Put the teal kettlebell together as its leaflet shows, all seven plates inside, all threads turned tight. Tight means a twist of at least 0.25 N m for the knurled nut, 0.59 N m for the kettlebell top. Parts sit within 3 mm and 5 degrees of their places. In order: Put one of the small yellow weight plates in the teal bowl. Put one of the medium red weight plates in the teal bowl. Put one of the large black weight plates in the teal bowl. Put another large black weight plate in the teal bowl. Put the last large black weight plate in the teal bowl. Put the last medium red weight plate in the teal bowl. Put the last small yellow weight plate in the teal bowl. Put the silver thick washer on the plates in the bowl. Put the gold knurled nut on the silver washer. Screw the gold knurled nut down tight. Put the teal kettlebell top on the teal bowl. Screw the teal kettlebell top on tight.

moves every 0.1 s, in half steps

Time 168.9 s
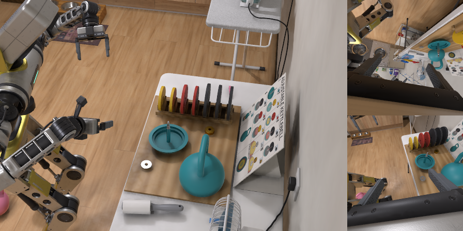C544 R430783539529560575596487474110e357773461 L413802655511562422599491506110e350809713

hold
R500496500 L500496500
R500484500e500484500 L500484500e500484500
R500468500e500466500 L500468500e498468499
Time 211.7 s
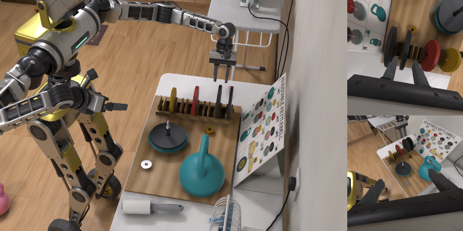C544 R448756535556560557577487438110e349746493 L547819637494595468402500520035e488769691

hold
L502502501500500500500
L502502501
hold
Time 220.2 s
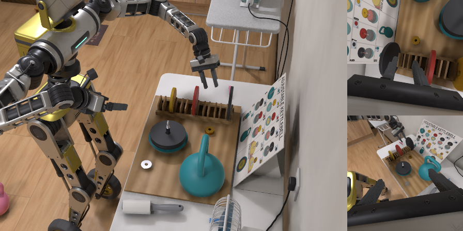C544 R448756535556560557577487438110e349746493 L539819628524589460409535523035e478769707

L574498523511496535500
L568500522510494532500
L561502521509494530500
L556502518509494525500
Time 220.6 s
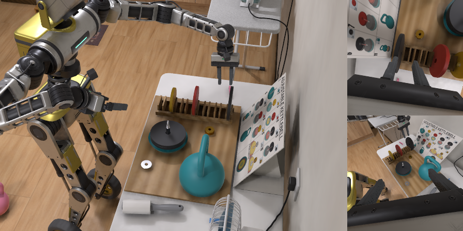C544 R448756535556560557577487438110e349746493 L553819632502594467403510522035e489768690

L546504515508494520500
L536504512506496514500
L522504509505498507500
L509502505504498502500
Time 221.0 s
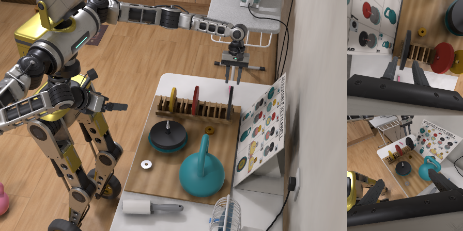C544 R448756535556560557577487438110e349746493 L559819634494595470402500520035e494764673

hold
hold
L499520497
L497536492501498498500
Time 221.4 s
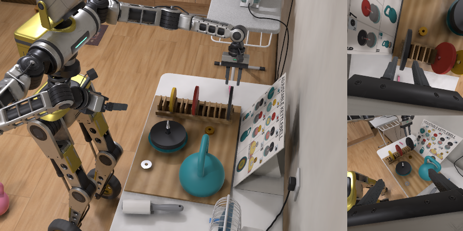C544 R448756535556560557577487438110e349746493 L559822634494595470402500520035e494764672

L498546487
L499550486
L499546486
L497538489
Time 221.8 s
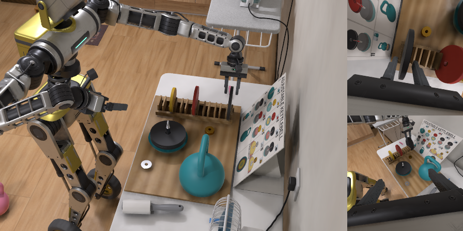C544 R448756535556560557577487438110e349746493 L559832631495595470402501519035e493768668

L498522495
hold
hold
L500498500500500500464
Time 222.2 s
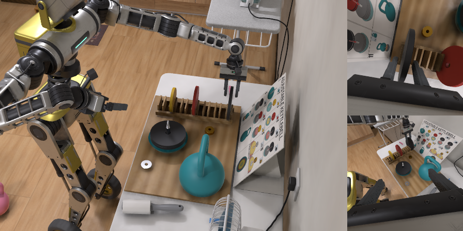C544 R448756535556560557577487438110e349746493 L559834630495595470402501519035e493769667

hold
hold
L500500500
L500496500
L500478500
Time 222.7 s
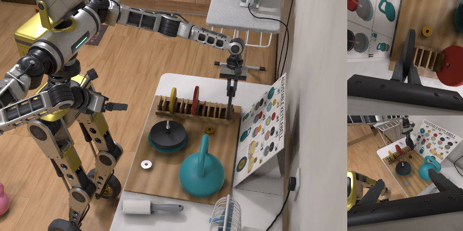C544 R448756535556560557577487438110e349746493 L559834630495595471402500519012e493769667

L500452500
L497412496496500498500
L491392491495502493500e501466559
L478408491492502485500
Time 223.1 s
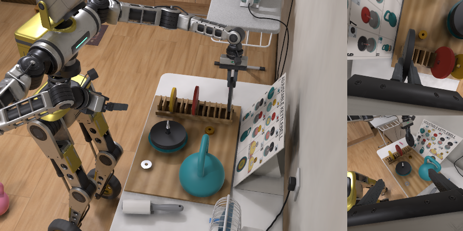C544 R448756535556560557577487438110e349746493 L557818630498596471402504520011e493765675

L464442488491504479500
L456464481490506477500
L448476475487506473500
L441482474485506467500
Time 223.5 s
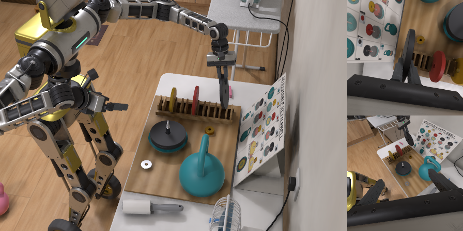C544 R448756535556560557577487438110e349746493 L547813626516592465406525521012e488767693

L439486475486508466500
L440486473488508467500
L438488472488508467500
L438492472486508466500
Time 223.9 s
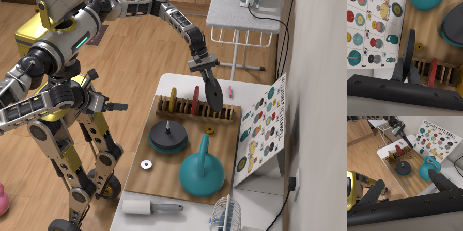C544 R448756535556560557577487438110e349746493 L535813620537582457416550523012e480768706

L438494472486508466500
L438496472486508466500
L438500472486506466500
L438502472486504466500
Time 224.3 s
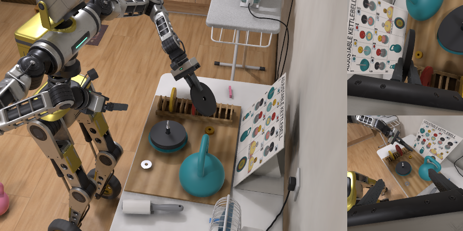C544 R448756535556560557577487438110e349746493 L522815614554567449432571521012e474771711

L437504469485504465500
L437506469486504463500
L439508470486502463500
L442508469486502463500
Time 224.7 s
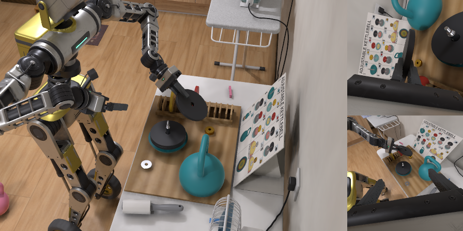C544 R448756535556560557577487438110e349746493 L508818607568546443453587514012e468783711

L442508469486502461500
L442508469488500462500e457566475
L442508469488498462500e455564470
L443508468486498461500e452562466
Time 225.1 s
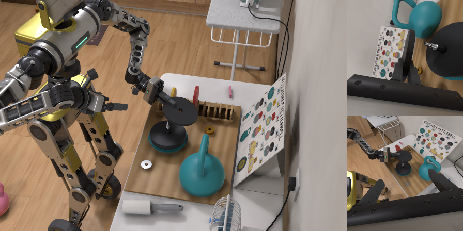C544 R448756535556560557577487438110e349746493 L496822601578523442476597507012e458798705

L443508468487500459500
L448506470488500462500
L457502475489498469500
L471498482492498477500
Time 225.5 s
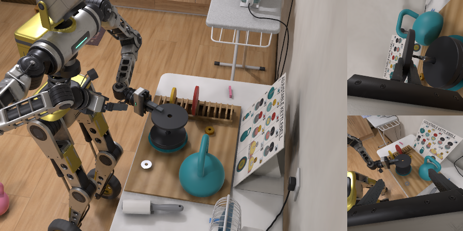C544 R448756535556560557577487438110e349746493 L485826595581502442497600500012e449808698

L485494490494500486500
L496490498
hold
hold
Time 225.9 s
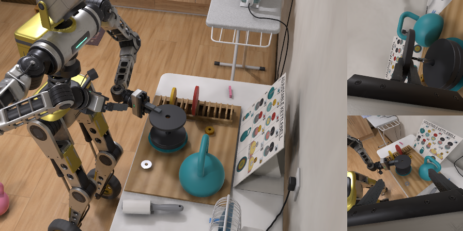C544 R448756535556560557577487438110e349746493 L484826594581500442500600500012e448810696

L500508500497500494500
L501526503
L499538502
L500538500497500494500
